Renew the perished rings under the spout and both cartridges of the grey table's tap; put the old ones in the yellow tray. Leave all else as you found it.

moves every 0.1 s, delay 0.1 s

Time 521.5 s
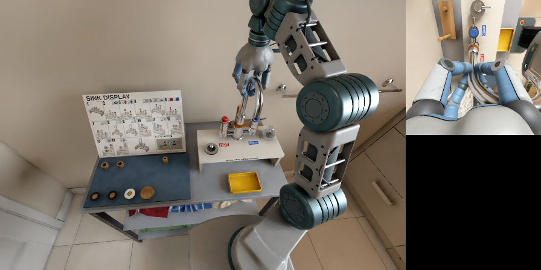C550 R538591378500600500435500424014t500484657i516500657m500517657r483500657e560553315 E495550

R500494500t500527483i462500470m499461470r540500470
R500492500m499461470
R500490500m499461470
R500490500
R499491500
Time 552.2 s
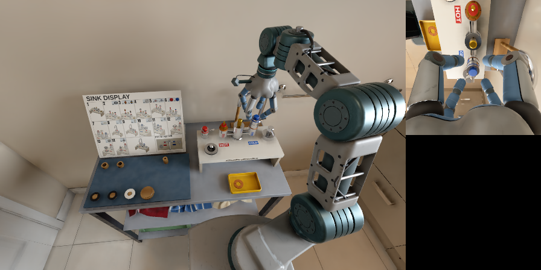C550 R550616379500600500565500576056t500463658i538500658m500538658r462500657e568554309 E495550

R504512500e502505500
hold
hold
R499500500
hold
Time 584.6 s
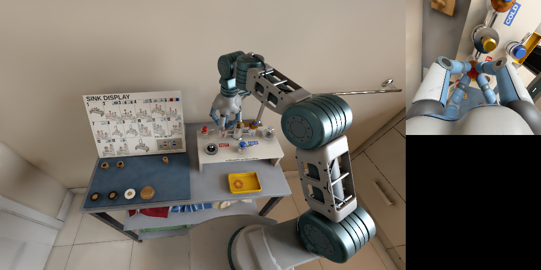C550 R522632377500600500465500406020t500481656i518500656m500520657r481500657e556564314 E495550

R500499500500502500500t500509495i487500493m500485492r516500492
R500499500500503500500t500499500i501500500m500501500r499500500
R500499500500504499500t500498500i502500500m500502500r498500500
R500499500500504499500t500497500i503500500m500504500r496500500
R500500500500505500500
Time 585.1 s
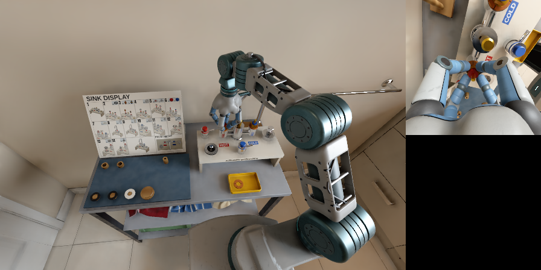C550 R522632377500600500461500408025t500478657i520500657m500522657r479500658e556564314 E495550

R500500500500509500500
R500500500500526500500m500500499
R500500500500544500500t500499500i503500500m500501500r498500500
R500500500500553500500t500499501r498500500e500504499
R500500500500555500500i503500500
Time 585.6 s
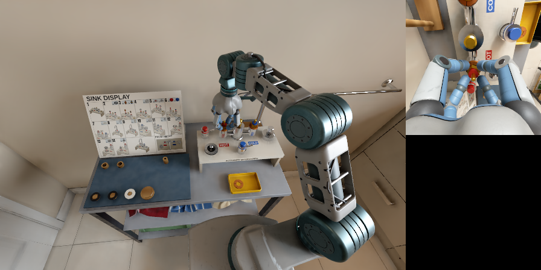C550 R522632377500600500430500429029t500476656i523500657m500524656r476500657e556564314 E495550

R500500500500555500500t500499501
R500500500500555500500t500499500i501500501m500501501r499500500
R500500500500555500500t500499500e499504500
R500500500500555500500
R500500500500555500500
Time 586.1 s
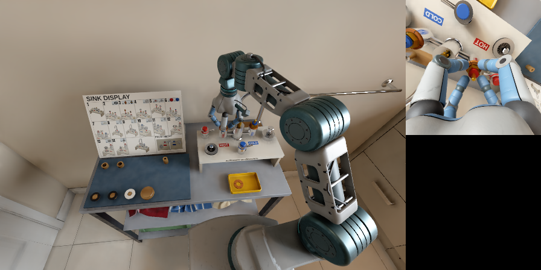C550 R522632377500600500402500522032t500475657i526500657m500526657r475500657e555565313 E495550

R500500500500555500500
R500500500500555500500
R500500500500554500500e499505501
R500500500500554501500
R500500500500555501500
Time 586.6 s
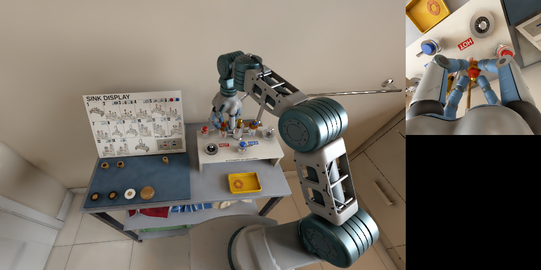C550 R522632377501600500466500594033t500474657i525500658m500526658r474500657e555566313 E495550

R500500500500555500500
R500500501500555500500e500501500
R500500500500555500500
R501500499500555500500
R500500500500555500500
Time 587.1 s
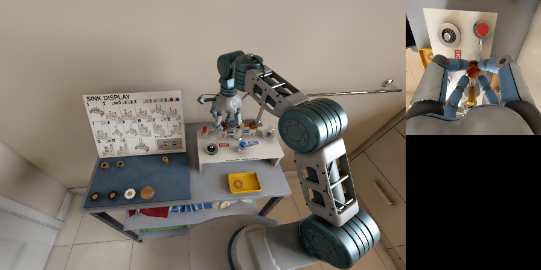C550 R522632377500600500569500573033t500474657i525500658m500526658r474500657e555567314 E495550

R500500501500555500500e500504500
R500500500500555500500
R500500500500555500500
R500499500501554500500
R500500500501554500500
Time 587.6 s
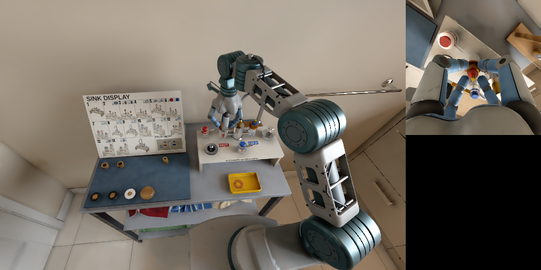C550 R522632377500600500598500481033t500474657i525500658m500526658r474500657e555568314 E495550

R500500499500555500500e500504499
R500500500500552500500t500504500i495500500m500495500r505500500e498511498
R500500501500536500500e495519499
R500500499500517500500t500505500i494500500m500494500e493522498
R500501499500507500500t500505500i494500500m500494500r505500500
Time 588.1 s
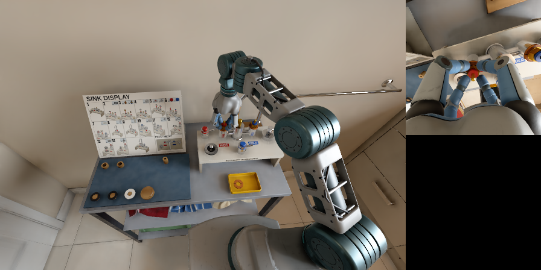C550 R522632377500600500555500416027t500477657i522500658m500523658r477500657e554572313 E495550

R500501500500504500500t500505500i494500500m500494500r500500499
R500500500500503500500t500504498i493500497m500493497r507500497
R500501500500503500500t500513493i479500488m500479488r521500489
Rt500520487i469500478m500468478r532500480
R499500500500497500500t500516491i474500484m500474484r526500485
